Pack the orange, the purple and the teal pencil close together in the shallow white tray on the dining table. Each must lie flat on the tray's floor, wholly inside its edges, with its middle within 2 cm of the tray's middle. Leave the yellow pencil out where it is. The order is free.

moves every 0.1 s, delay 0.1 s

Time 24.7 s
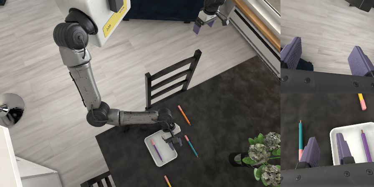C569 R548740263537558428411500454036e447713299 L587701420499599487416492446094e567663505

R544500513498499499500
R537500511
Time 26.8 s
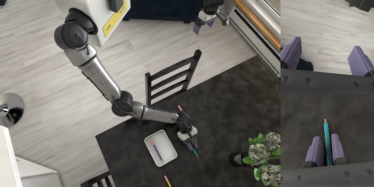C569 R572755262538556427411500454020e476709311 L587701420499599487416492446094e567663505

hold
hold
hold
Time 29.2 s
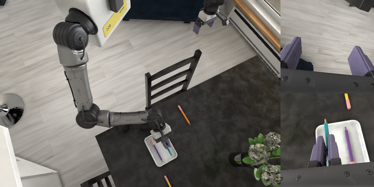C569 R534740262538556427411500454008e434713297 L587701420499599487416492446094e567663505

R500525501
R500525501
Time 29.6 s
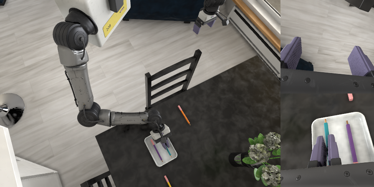C569 R534749262538556427411500454008e435715299 L587701420499599487416492446094e567663505

R500511500
R500509500500500500510
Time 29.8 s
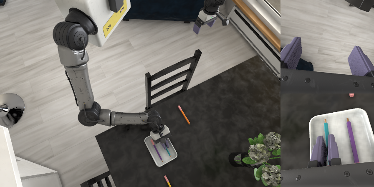C569 R534752262538556427411500454008e435716300 L587701420499599487416492446094e567663505

R500506500500500500506
hold
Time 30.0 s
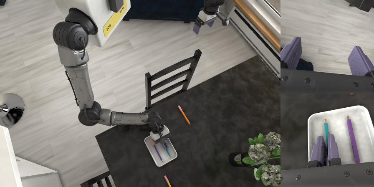C569 R534754262538556427411500454008e435716301 L587701420499599487416492446094e567663505

hold
hold
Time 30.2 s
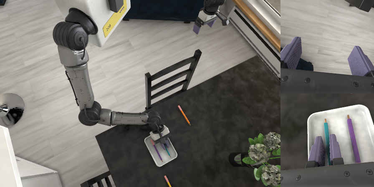C569 R534754262538556427411500454014e435716301 L587701420499599487416492446094e567663505

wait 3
R500486500500500500506
R501473503500500500522
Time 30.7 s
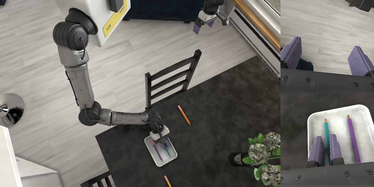C569 R534754262538556427411500454014e435716301 L587701420499599487416492446094e567663505

R508464513
R516468527501501501500
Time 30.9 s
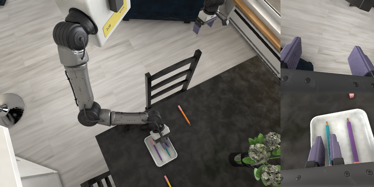C569 R534749262538556427411500454017e435715300 L586701420499599487416492446094e567663505

R524480541502501501500
R528493549
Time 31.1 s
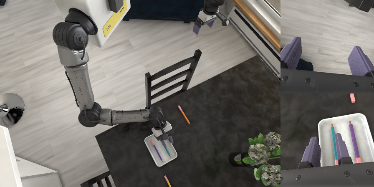C569 R537742267538556427411500454035e438715300 L586701420499599487416492446094e567663505

R528501551502500501500
R528501551502500501500
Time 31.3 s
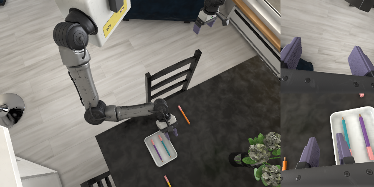C569 R542740277537558427411500454036e444717304 L587701420499599487416492446094e567663505

R529501550502500501500
R529501550502500501500e534508532
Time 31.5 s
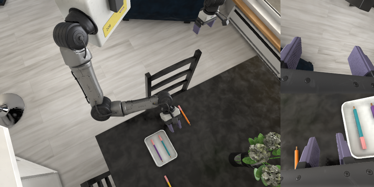C569 R548740287537559428411500454036e450719309 L586701420499599487416492446094e567663505

R527501548
R524501543501500501500
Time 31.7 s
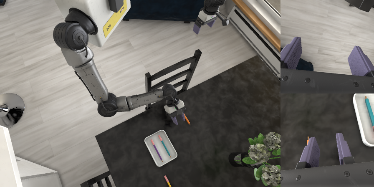C569 R554740298536560429411500454036e457721315 L587701420499599487416492446094e567663505

R518501532501500501500
R512501521
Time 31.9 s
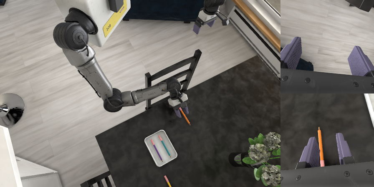C569 R559741307536561429411500454036e463722321 L587701420499599487416492446094e567663505

R506500510501500500500
hold
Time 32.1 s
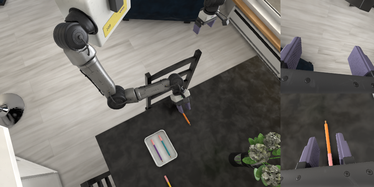C569 R562741312536562430411500454036e467722324 L587701420499599487416492446094e567663505

hold
hold
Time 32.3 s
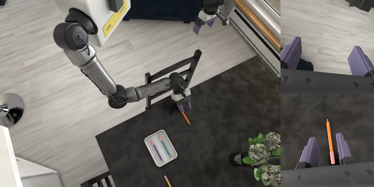C569 R563741313536562430411500455036e468722325 L587701420499599487416492446094e567663505

R502508495500500500494
R504516491
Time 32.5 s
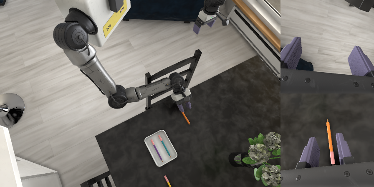C569 R563741312536562430411500454036e467722325 L587701420499599487416492446094e567663505

R506522487
R506523488500500500489
